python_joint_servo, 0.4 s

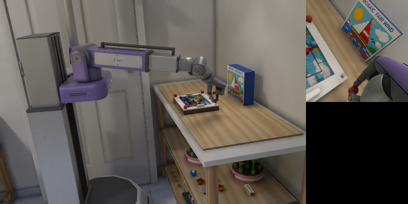R joints 18 84 121 31 -62 -59, 706 -115 87, 0 -1 -100, 85 52 -1, 0, tips 15 36 121, 16 66 122, 7 33 76, -8 29 69, -17 31 61. Torso joints 653. Base. Camera 384 -1516 582, 0 95 -33, 100 -3 -8
arm.servo_j([0.314, 1.463, 0.121, 0.538, -1.074, -1.028])
arm.gripper.move(0.000)
arm.move_thumb(0.015, 0.036, 0.121)
arm.move_index(0.016, 0.066, 0.122)
arm.move_middle(0.007, 0.033, 0.076)
arm.move_ring(-0.008, 0.029, 0.069)
arm.move_little(-0.017, 0.031, 0.061)
torso.move(0.653)
base.move(0.000, 0.000, 0.000)

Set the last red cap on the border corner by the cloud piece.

arm.servo_j([0.255, 1.445, 0.135, 0.574, -1.090, -1.103])
arm.move_thumb(0.016, 0.041, 0.120)
arm.move_index(0.016, 0.062, 0.122)
arm.move_middle(0.006, 0.033, 0.076)
arm.move_ring(-0.008, 0.029, 0.068)
arm.move_little(-0.016, 0.031, 0.062)
